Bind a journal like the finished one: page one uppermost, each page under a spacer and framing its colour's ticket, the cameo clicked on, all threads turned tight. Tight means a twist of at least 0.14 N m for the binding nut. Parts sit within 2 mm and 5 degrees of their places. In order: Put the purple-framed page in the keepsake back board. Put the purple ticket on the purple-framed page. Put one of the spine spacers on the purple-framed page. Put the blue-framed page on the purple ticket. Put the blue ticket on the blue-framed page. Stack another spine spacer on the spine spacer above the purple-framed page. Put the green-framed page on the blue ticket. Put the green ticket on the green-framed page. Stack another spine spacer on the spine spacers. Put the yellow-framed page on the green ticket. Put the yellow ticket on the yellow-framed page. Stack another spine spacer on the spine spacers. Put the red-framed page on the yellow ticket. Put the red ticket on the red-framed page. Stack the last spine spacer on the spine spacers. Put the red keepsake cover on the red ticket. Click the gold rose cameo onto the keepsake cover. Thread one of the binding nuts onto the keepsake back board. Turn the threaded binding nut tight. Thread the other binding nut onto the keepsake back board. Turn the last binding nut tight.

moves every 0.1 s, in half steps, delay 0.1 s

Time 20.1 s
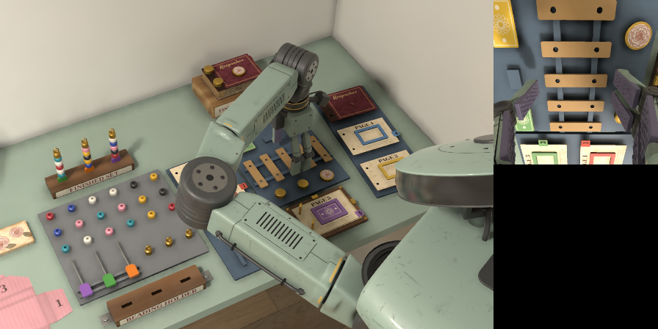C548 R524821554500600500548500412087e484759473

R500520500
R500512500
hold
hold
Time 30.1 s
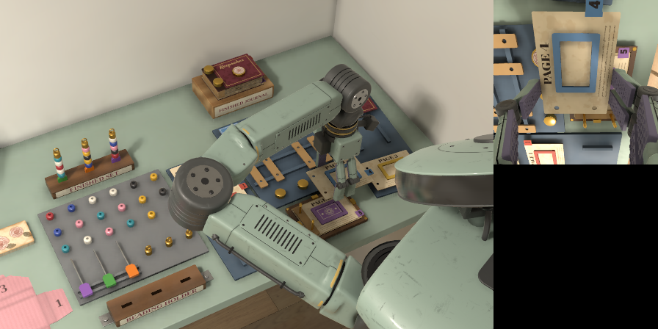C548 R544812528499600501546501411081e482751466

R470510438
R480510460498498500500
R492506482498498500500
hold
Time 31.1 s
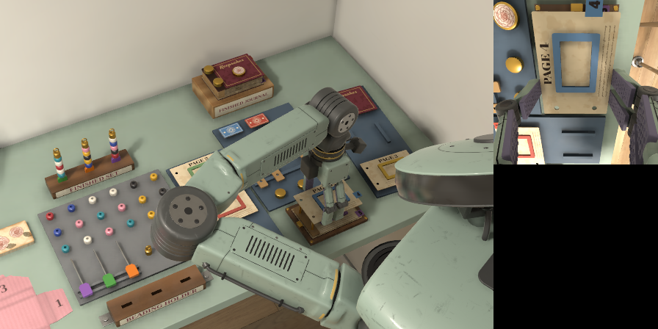C548 R539815517500600500548500412081e476752452

R500518500
R500526500500500498500
R500534500
R500532500
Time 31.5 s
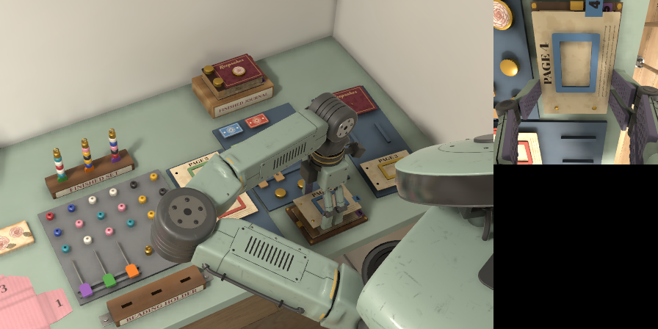C548 R539818517500600500548500412081e475754452

R500526500
R500514500
hold
hold
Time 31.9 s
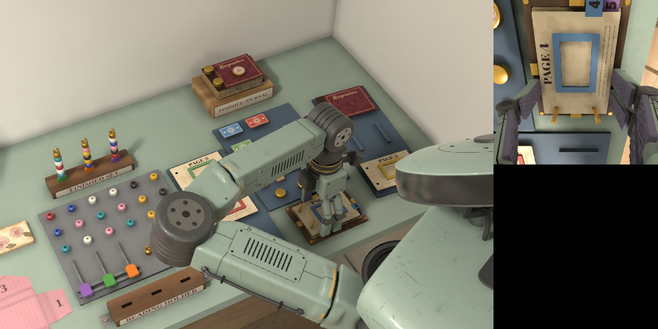C548 R539824517500600500548500412081e475756452

hold
hold
R500500500500500500510
R500500500500500500507
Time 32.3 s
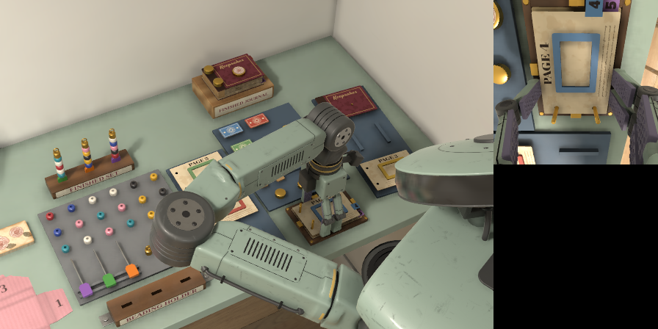C548 R539824517500600500548500412081e475756452

hold
hold
hold
hold
R500482500
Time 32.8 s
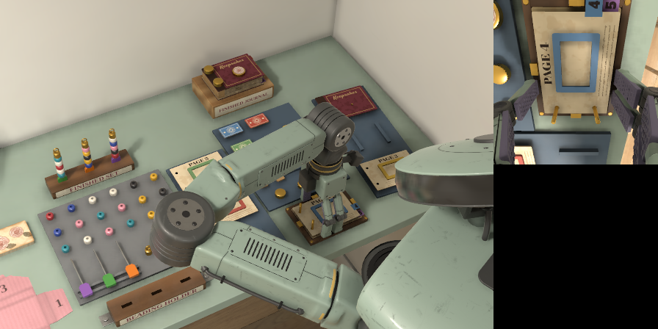C548 R539824516500600500548500412088e475756452

R498462502
R490442514
R478438530500500500460
R458454556500500500460
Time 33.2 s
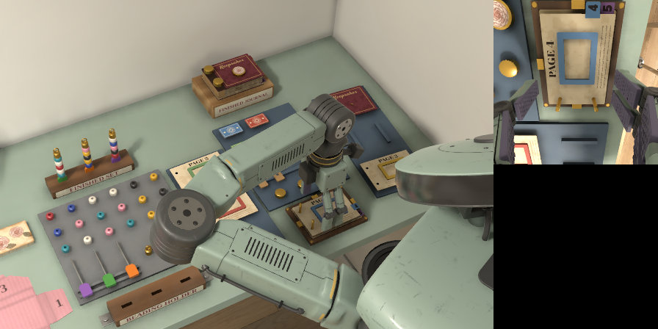C548 R538817517500600500548500412088e476753452

R442480576500500500460
R434498588500500500460
R429502592500502502465
R429502592
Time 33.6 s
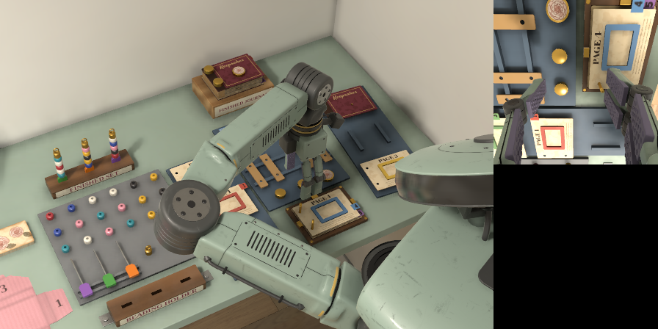C548 R527811532501600500548499412067e477753456

R429502592
R431502590
R429500592
R429500592
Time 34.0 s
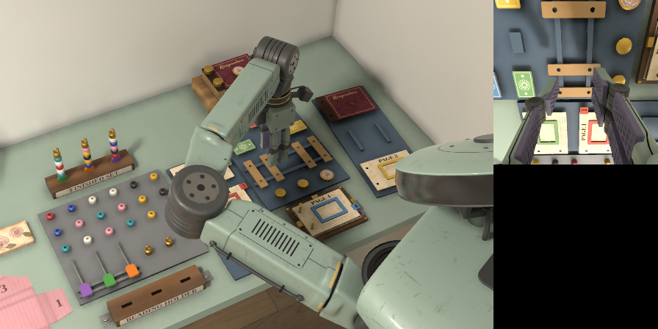C548 R513811550501600499547499412041e481755466

R432504588
R436514584
R442526576
R458532556
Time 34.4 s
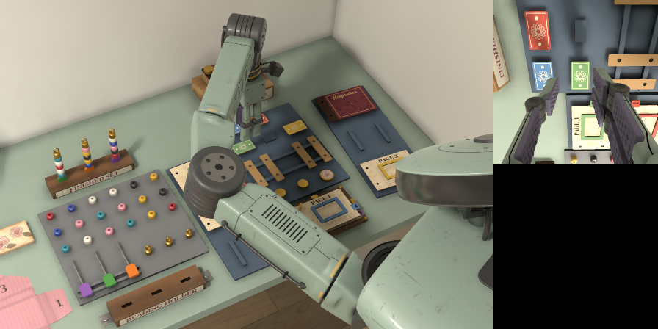C548 R499812568501600499547499412041e488758479

R476532532
R490520514
hold
hold
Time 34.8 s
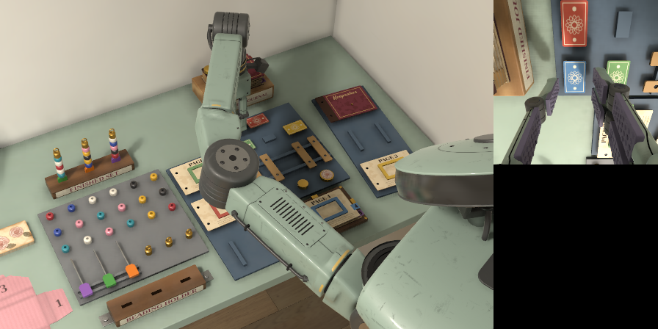C548 R493817576500600500547500412041e493762486

hold
R500514500
R500526502
R500530502500498500500
